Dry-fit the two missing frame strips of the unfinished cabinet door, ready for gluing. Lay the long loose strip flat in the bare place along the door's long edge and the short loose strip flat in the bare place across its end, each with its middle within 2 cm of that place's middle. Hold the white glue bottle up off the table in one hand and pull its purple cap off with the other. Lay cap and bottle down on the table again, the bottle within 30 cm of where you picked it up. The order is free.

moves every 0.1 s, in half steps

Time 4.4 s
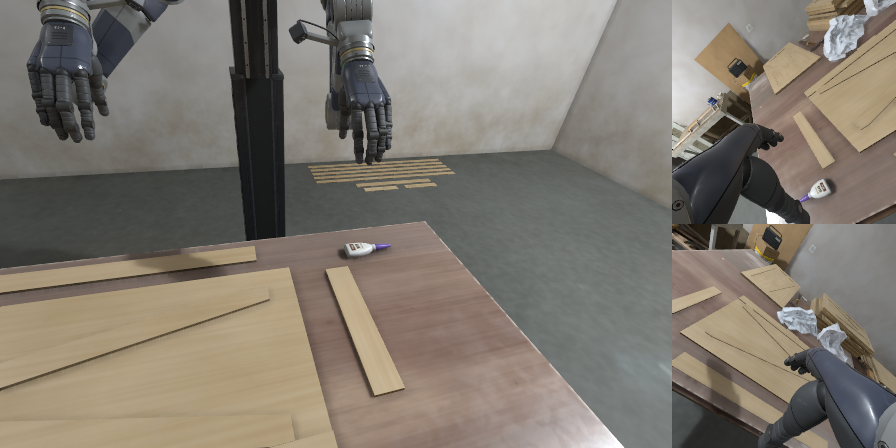C534 R408550391500600500528500404096t515488623i521606624m504606625r487607622l472604602e360551458 L515558403500600500472500596096t515512623i521394624m504394625r487393622l472396602e513565479

R502498502 L502498502
Lm500502500
Li498500500m500519499r500511501l500502501
L500500504i496500500m500544485r500542494l502524507
Li495500500m501554462r502563467l506554496
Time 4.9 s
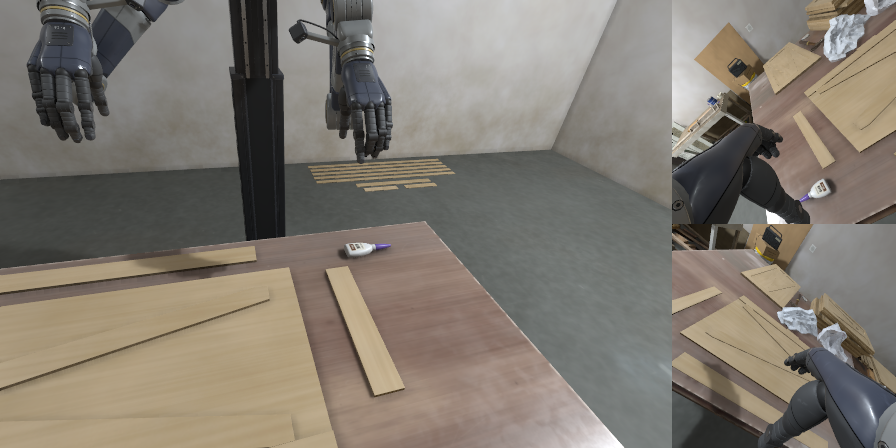C534 R408550391500600500528500404096t515488623i521606624m504606625r487607622l472604602e360551457 L515558403500600500472500596085t515512623i518395624m504430616r487425619l473413608e513565478

Lm502539457r503549448l507560468
Li498500500m502516471r502521458l505536455
Ll501510466
Lm500501494l500499485
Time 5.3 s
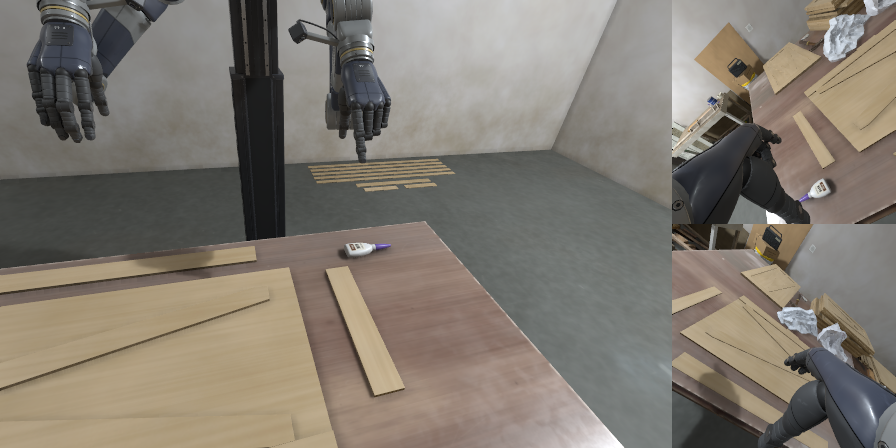C534 R408550391500600500528500404096t515488623i521606624m504606625r487607622l472604602e360551457 L515558403500600500472500596072t515512623i515395624m506456579r490461570l478462564e513565479

Lt500499500i500501500m500500495r500499495
L502500498498504498500t500491501i500509501r500499496l501499497
L502502494498508496500t500486501i500512501
L504504486496516494500t500486499i500515495l500500499
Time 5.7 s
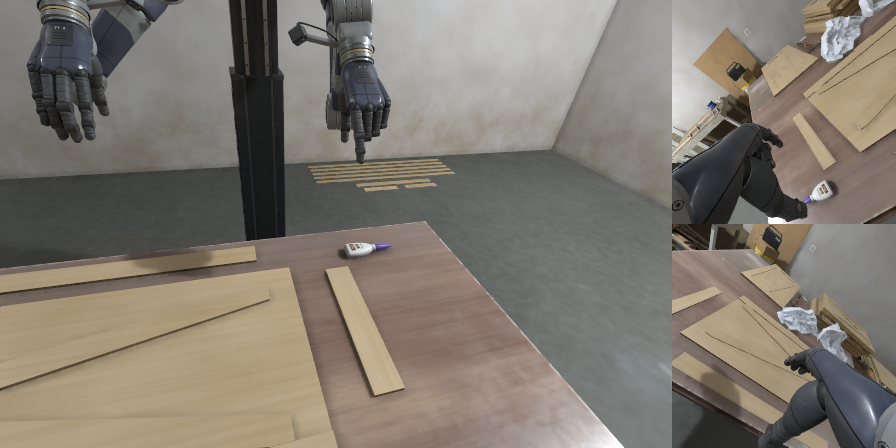C534 R408550391500600500528500404096t515488623i521606624m504606625r487607622l472604602e360551457 L516558401503600499476502597055t515501624i515406625m506456574r490460566l479461560e513565479

L504504478494524492500t500488493i500512491
L504506472492530488500
L504508468492534486500t500497494
L504508468492534486500t500498499i500502500
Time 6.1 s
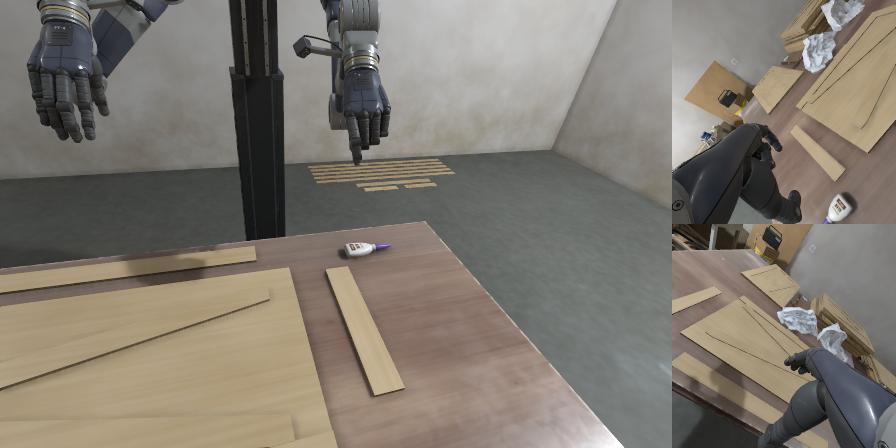C534 R408550391500600500528500404096t515488623i521606624m504606625r487607622l472604602e360551457 L517559395510599493497507600040t515491617i515416616m506456574r490460566l478461560e515565479

L504508470490534486500t500500498i499500500
L506508470490532488500t499500498
L506508470492532488500i500499500
L506508470492534486500
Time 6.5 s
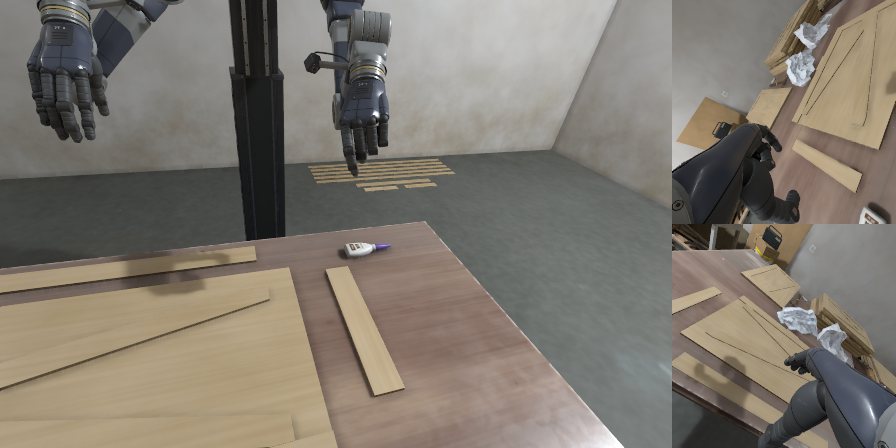C534 R408550391500600500528500404096t515488623i521606624m504606625r487607622l472604602e360551457 L518562386518597483527512596040t515491615i515416616m506456574r490460566l478461560e517564479

L504510470492534486500
L506508468492534486500
L506508468490534488500
L506508470490534488500
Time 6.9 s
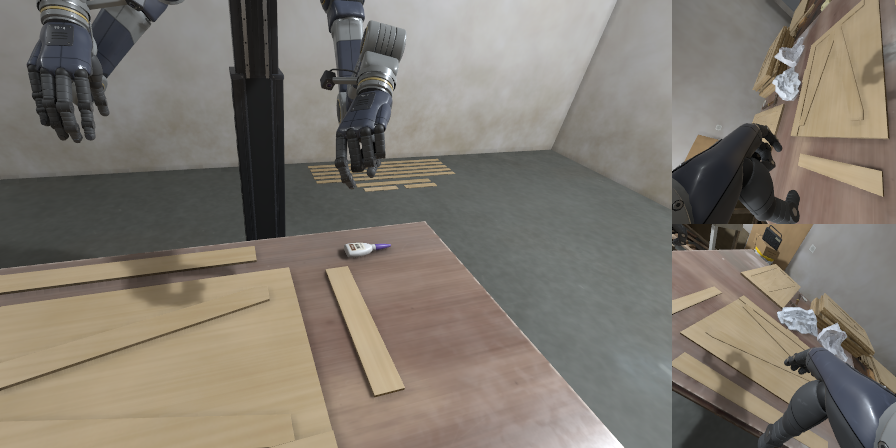C534 R408550391500600500528500404096t515488623i521606624m504606625r487607622l472604602e360551457 L519564378522593471552513584040t514491615i515416616m506456574r490460566l478461560e520562477

L506508470492534486500
L506508470492532486500
L506508470492532486500
L506508470492534486500
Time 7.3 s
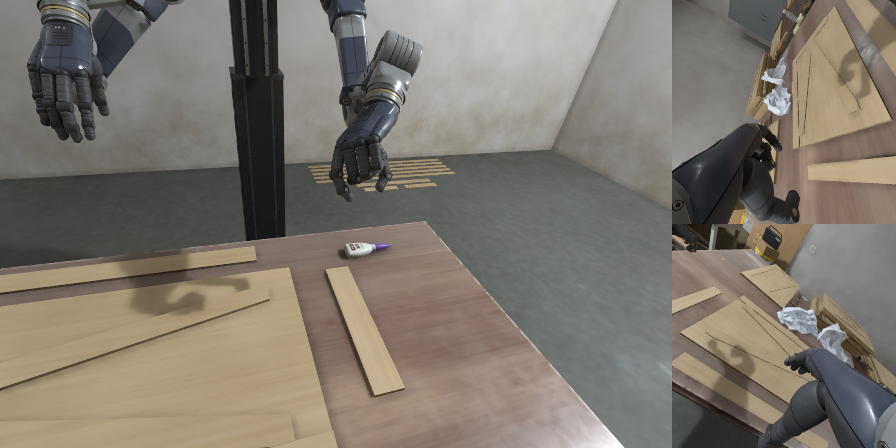C534 R408550391500600500528500404096t515488623i521606624m504606625r487607622l472604602e360551457 L520566371524589462571511570040t514491615i515416616m506456574r490460566l478461560e524559473

L508508470490534486500
L506510470490534488500
L506508470492534486500
L508506470492534486500
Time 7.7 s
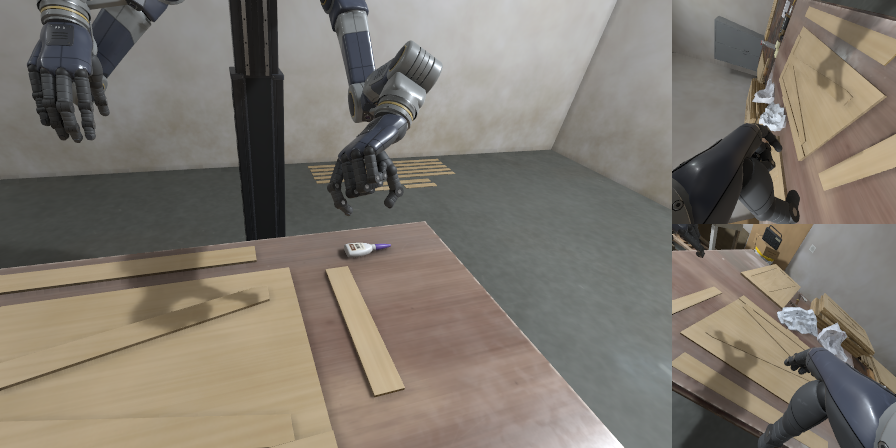C534 R408550391500600500528500404096t515488623i521606624m504606625r487607622l472604602e360551457 L522568362521584449589505545040t514491615i515416616m506456574r490460566l478461560e527554468

L508506470492532488500
L506506478494524490500
L504504486494516492500
R500498504 L502500494496510496500
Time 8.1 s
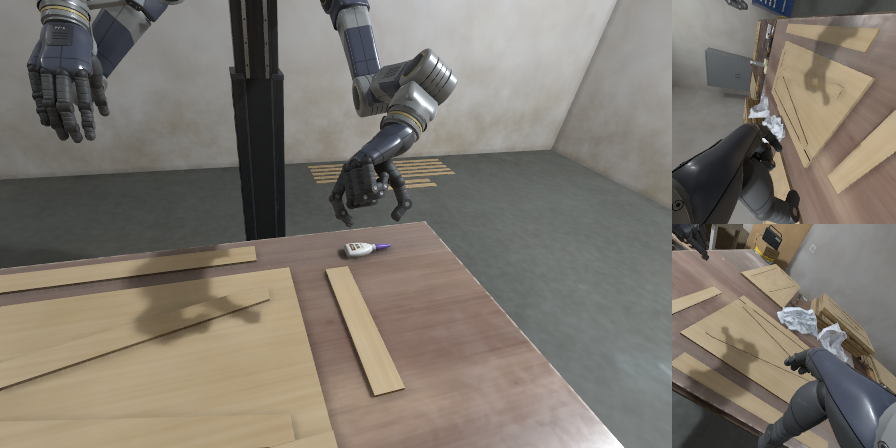C534 R408550391500600500528500404096t515488623i521606624m504606625r487607622l472604602e360551457 L523569357518580442596500530040t514491615i515416616m506456574r490460566l478461560e530549464

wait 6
L502498504
hold
hold
hold
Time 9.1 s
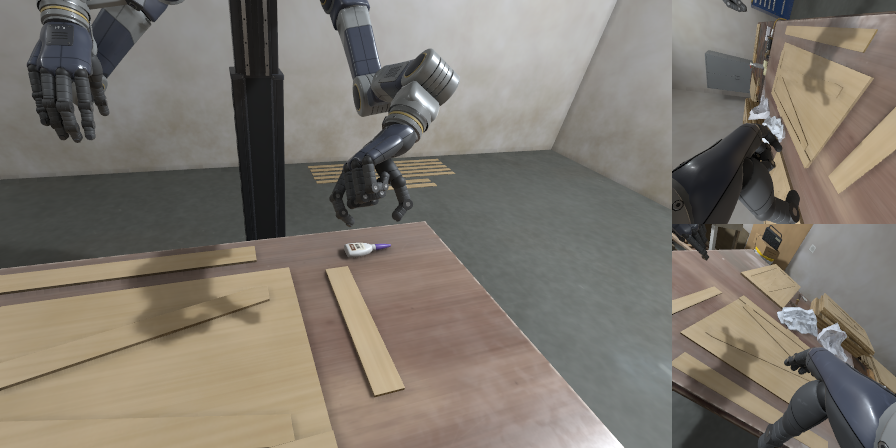C534 R408550391500600500528500404096t515488623i521606624m504606625r487607622l472604602e360551457 L523569357517580442596500529040t514491615i515416616m506456574r490460566l478461560e530549463

R500502502 L500502504
R500512502e500512498 L500512504e500510498
R502524504e500524496 L500524502e500522496
R502534504e500536496 L500534502e500532496
